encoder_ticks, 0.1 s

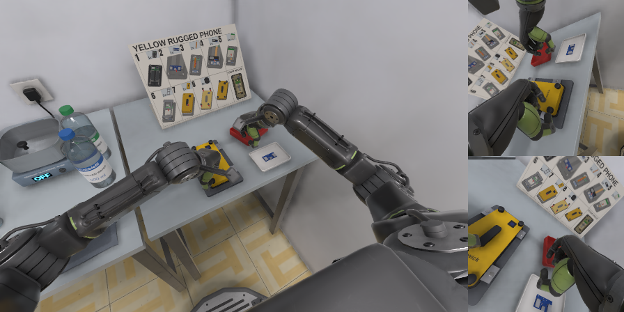R joints 34 44 -27 108 39 -82 27, 522 -264 55, -1 0 -100, 100 10 -1, 13, tips 17 27 106, 17 67 108, 6 43 74, -10 40 66, -21 39 60. L joints 57 9 -72 103 33 -80 43, 433 -108 43, 1 0 -100, -78 63 -1, 14, tips 17 -27 106, 18 -67 108, 6 -43 74, -10 -40 66, -21 -39 60. Torso joints 361. Base. Head -23 49. Camera 94 -33 537, 60 -26 -76, -39 -92 0
2434,2543,1737,3274,2495,1121,2357,13,17,27,106,17,67,108,6,43,74,-10,40,66,-21,39,60,2699,2151,1227,3216,2429,1142,2539,14,17,-27,106,18,-67,108,6,-43,74,-10,-40,66,-21,-39,60,361,0,0,2048,1785,2605

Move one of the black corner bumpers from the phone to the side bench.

2421,2542,1735,3264,2485,1143,2350,13,17,27,106,18,67,108,6,43,75,-10,40,65,-21,39,60,2699,2151,1227,3215,2429,1142,2539,14,17,-26,106,17,-68,108,6,-43,75,-10,-41,66,-21,-39,60,361,0,0,2048,1786,2605
